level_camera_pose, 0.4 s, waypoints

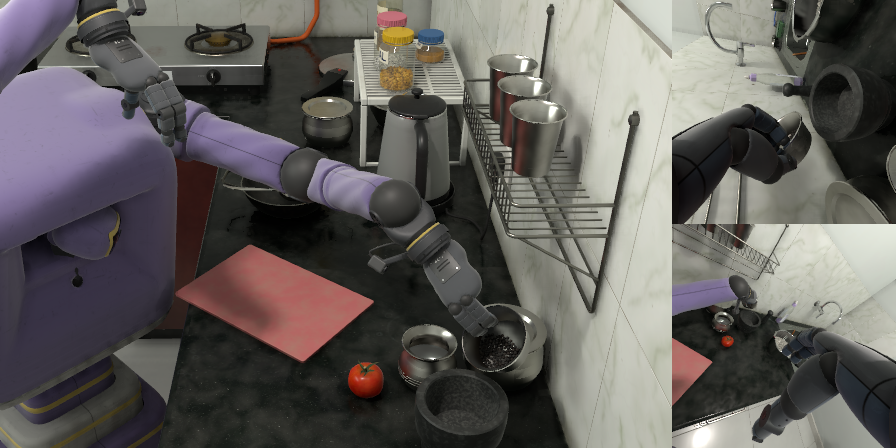R -247 468 993, 0 100 0, 72 0 -69, 83, tips 17 -11 104, 26 92 107, 7 92 107. L 204 721 889, 66 75 6, -18 8 98, 0, tips 17 -32 105, 26 -46 106, 7 -46 106. Camera 896, 0 53 84, 100 0 0
R438617498500600500572500431083t500500500i500500500m500500500 L551680472566575506482508598000t500500500i500500500m500500500

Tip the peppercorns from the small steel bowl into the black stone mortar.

L549681471578561514482500598000t502473487i500518488m500510494
